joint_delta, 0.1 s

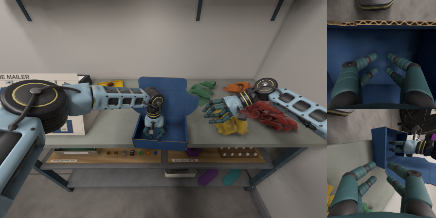R joints 78 60 -77 83 -50 71 110, 534 -201 949, 6 77 -64, 4 64 77, 23, tips 19 -20 131, 19 19 131, -19 20 131, -19 -20 131. L joints 103 12 -119 76 -70 69 143, 520 41 837, 1 1 -100, 7 100 1, 18, tips 18 18 130, 19 -16 130, -19 -16 130, -19 16 130. Torso joints 619. Base. Camera 136 -1 1328, 76 0 -65, 0 -100 0

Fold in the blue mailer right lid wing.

R500497500496500501500501t500500501i500500500m500500500r500499500 L492500497499497491500504t500501501i500498501m500497501r500503501 B500500500
